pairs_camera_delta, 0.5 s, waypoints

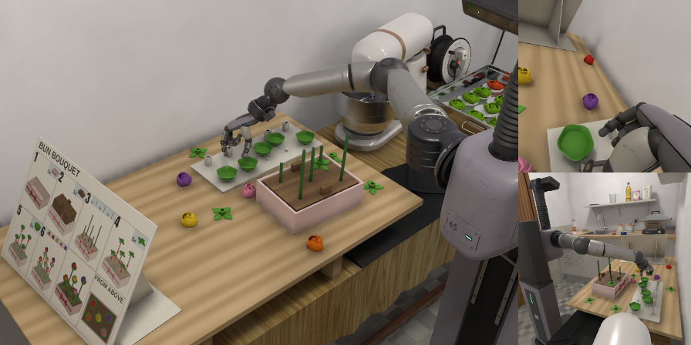R -64 -52 1693, -8 96 26, -98 -12 14, 22, tips 13 16 105, 13 63 106, 6 37 62, -8 34 55. Base. Camera 1167, 2 -80 -59

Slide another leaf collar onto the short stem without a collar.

position x=+0 y=+0 z=+0 grip=-1 thumb thumb_x=+0 thumb_y=+0 thumb_z=+0 index index_x=+0 index_y=+0 index_z=+0 middle middle_x=+0 middle_y=+0 middle_z=+0 ring ring_x=+0 ring_y=+0 ring_z=+0 | base forward=-10 left=-25 turn_left=+7.4
